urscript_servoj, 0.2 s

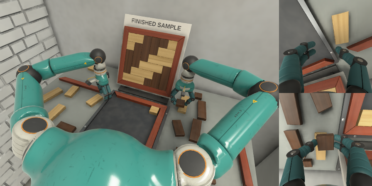R joints 125 74 -96 101 107 -81 -34, 516 -232 72, -1 -1 -100, 9 100 -1, 39, tips 0 -29 145, 12 28 146, -12 28 147. L joints 99 67 -58 108 -85 98 112, 486 185 65, -1 -1 -100, 67 74 -1, 53, tips 0 36 145, 12 -34 147, -12 -34 147. Torso joints 401. Base. Camera -137 -122 680, 74 13 -66, 20 -98 3
servoj([2.1877, 1.2839, -1.6709, 1.7617, 1.8687, -1.4191, -0.5953]) # right
rq_move(175) # right
set_thumb([0.000, -0.029, 0.145]) # right
set_index([0.012, 0.028, 0.146]) # right
set_middle([-0.012, 0.028, 0.147]) # right
servoj([1.7334, 1.1635, -1.0198, 1.8789, -1.4784, 1.7103, 1.9540]) # left
rq_move(148) # left
set_thumb([0.000, 0.036, 0.145]) # left
set_index([0.012, -0.034, 0.147]) # left
set_middle([-0.012, -0.034, 0.147]) # left
set_torso([0.401])
set_base([0.000, 0.000, 0.0000])

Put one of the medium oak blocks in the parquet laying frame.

servoj([2.2099, 1.1617, -1.6432, 1.7972, 1.8738, -1.4012, -0.3972]) # right
rq_move(205) # right
set_thumb([0.000, -0.015, 0.141]) # right
set_index([0.012, 0.017, 0.143]) # right
set_middle([-0.012, 0.017, 0.144]) # right
servoj([1.6835, 1.2867, -0.9986, 1.8766, -1.4611, 1.6978, 2.0114]) # left
set_index([0.012, -0.035, 0.147]) # left
set_base([0.000, 0.000, -0.0001])
